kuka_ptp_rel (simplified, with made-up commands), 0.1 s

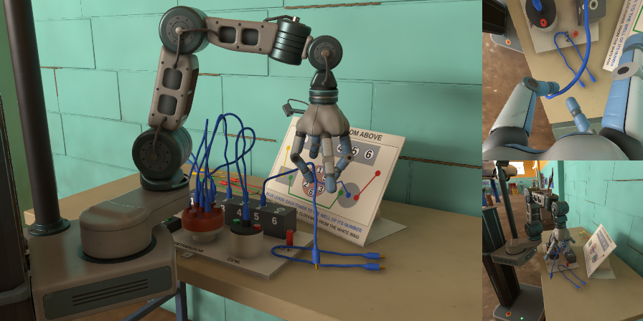R joints -35 69 7 100 0 73 -8, 488 -98 221, 0 0 -100, 90 -44 0, 24, tips 0 -21 157, 124 0 138, 0 22 157, -124 0 138. Torso joints 575. Base. Camera -78 -905 529, 41 87 -27, 90 -43 -2

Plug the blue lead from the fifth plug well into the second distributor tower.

PTP_REL {A1 -0.06, A2 0.29, A3 0.15, A4 1.10, A5 -0.08, A6 -1.25, A7 -1.61}
GRIP(24.2)
